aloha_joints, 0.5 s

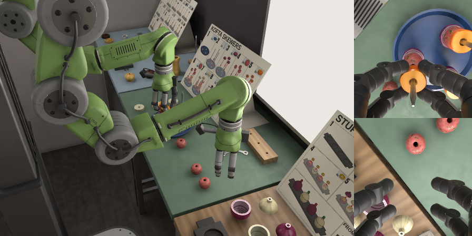R joints 3 -18 38 86 130 134 74, 424 -219 107, 0 -1 -100, 61 79 0, 44, tips 18 -30 146, 18 30 146, -18 30 146, -18 -30 146. L joints -15 -36 59 79 135 127 10, 378 120 114, 1 0 -100, 76 65 0, 9, tips 19 13 146, 18 -12 145, -18 -13 146, -18 13 146. Torso joints 847. Base. Camera 11 -794 795, 33 73 -59, 91 -42 -1
[-0.254, -0.635, 1.036, 1.382, 2.353, 2.220, 0.178, 0.07, 0.019, 0.013, 0.146, 0.018, -0.012, 0.145, -0.018, -0.013, 0.146, -0.018, 0.013, 0.146, 0.058, -0.319, 0.668, 1.504, 2.268, 2.341, 1.297, 0.35, 0.018, -0.030, 0.146, 0.018, 0.030, 0.146, -0.018, 0.030, 0.146, -0.018, -0.030, 0.146, 0.847, 0.000, 0.000, 0.000]

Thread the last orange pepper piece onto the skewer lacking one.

[-0.018, -0.660, 1.313, 1.263, 2.184, 2.468, -0.228, 0.38, 0.018, 0.034, 0.147, 0.018, -0.034, 0.146, -0.018, -0.037, 0.146, -0.018, 0.034, 0.147, -0.257, -0.321, 0.480, 1.633, 2.333, 2.242, 2.121, 0.26, 0.018, -0.024, 0.146, 0.018, 0.024, 0.146, -0.018, 0.024, 0.146, -0.018, -0.024, 0.146, 0.847, 0.000, 0.000, 0.000]
